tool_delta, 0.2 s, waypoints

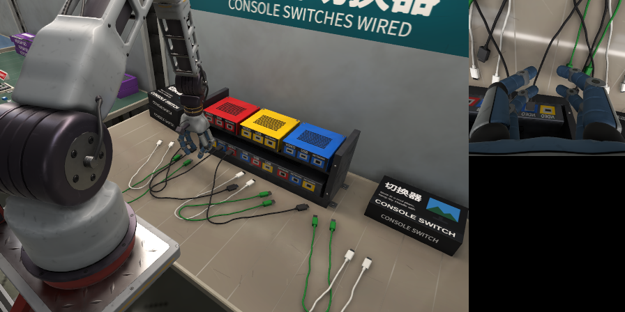R -119 588 828, 1 100 1, -90 0 44, 30, tips 18 -23 146, 18 23 146, -18 24 147, -18 -23 147. Base. Camera 1481, 1 59 80, 100 -2 0

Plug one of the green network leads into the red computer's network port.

R509543521499501492499t500500500i500500500m500499500r500500500
